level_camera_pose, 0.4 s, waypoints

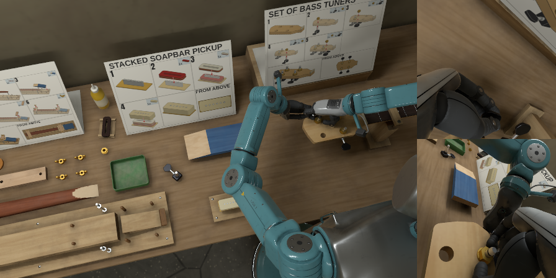R 363 1120 501, -1 100 0, -93 -1 36, 15, tips 17 26 107, 17 68 108, 6 44 74. L 351 1141 548, 99 11 -1, 11 -99 2, 0, tips 16 -39 124, 24 -54 125, 7 -54 126. Base. Camera 1273, 0 93 36, 100 0 0
R591780375499600500407499536015t500500500i500500500m500500500 L588785387599511499511401502000t500500500i500500500m500500500 B500500500

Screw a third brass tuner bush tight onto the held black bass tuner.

R590780376498600500400498492015 L588785387599511499511401503000t503485494i498507497m499510495
